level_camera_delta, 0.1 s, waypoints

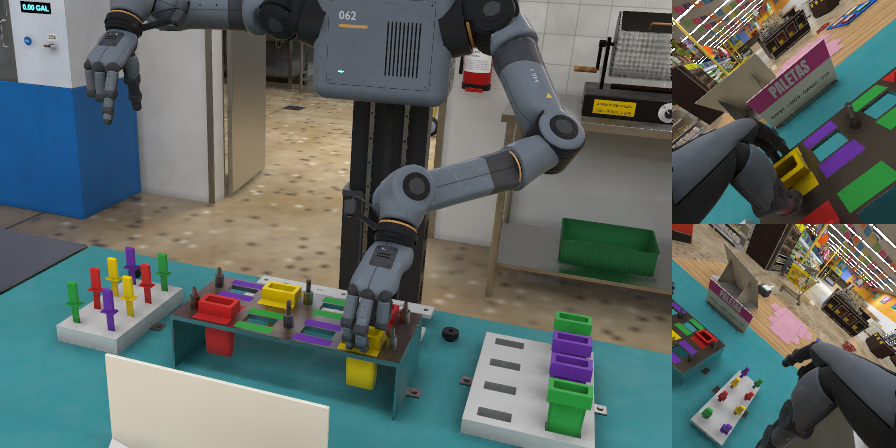R -369 252 1203, 0 100 0, -25 0 -97, 71, tips 17 -13 122, 29 105 124, 6 44 75, -13 40 67. L 62 507 905, -3 100 -2, 36 3 93, 48, tips 17 -13 123, 26 -78 125, 6 -77 125, -13 -40 66. Base. Camera 622, 1 35 94, 100 -4 0

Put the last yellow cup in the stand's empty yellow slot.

R501500500500500500501t500500500i500501500m500500500r500500500 L500470500500500500498t500498500i500500500m500500500r500500500 B500500500
